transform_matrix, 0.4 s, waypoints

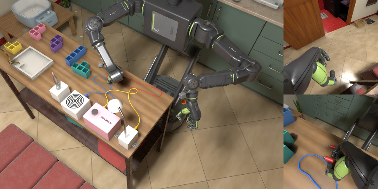R 398 -183 -1, 18 -41 -90, -98 -17 -13, 9, tips 17 29 106, 18 64 107, 6 43 75, -10 40 66, -21 39 59. L 499 369 151, 44 -23 -87, -16 -97 17, 21, tips 17 -22 106, 17 -72 107, 7 -43 75, -10 -40 66, -22 -39 59. Base. Camera 1119 494 1277, -48 -29 -83, -55 83 3
right matrix: 0.099 -0.978 0.184 0.398 -0.899 -0.167 -0.406 -0.183 0.428 -0.125 -0.895 -0.001; gripper: 0.009; thumb: 0.017 0.029 0.106; index: 0.018 0.064 0.107; middle: 0.006 0.043 0.075; ring: -0.010 0.040 0.066; little: -0.021 0.039 0.059
left matrix: 0.883 -0.163 0.441 0.499 -0.065 -0.972 -0.228 0.369 0.465 0.172 -0.868 0.151; gripper: 0.021; thumb: 0.017 -0.022 0.106; index: 0.017 -0.072 0.107; middle: 0.007 -0.043 0.075; ring: -0.010 -0.040 0.066; little: -0.022 -0.039 0.059
base: 0.000 0.000 0.000

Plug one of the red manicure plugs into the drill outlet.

right matrix: 0.098 -0.978 0.185 0.398 -0.899 -0.167 -0.406 -0.183 0.428 -0.127 -0.895 -0.002; gripper: 0.003; thumb: 0.017 0.034 0.106; index: 0.018 0.058 0.108; middle: 0.006 0.044 0.074
left matrix: 0.883 -0.163 0.441 0.499 -0.066 -0.971 -0.228 0.369 0.465 0.172 -0.868 0.151; thumb: 0.016 -0.021 0.107; index: 0.017 -0.073 0.107; ring: -0.010 -0.040 0.065; little: -0.021 -0.039 0.060
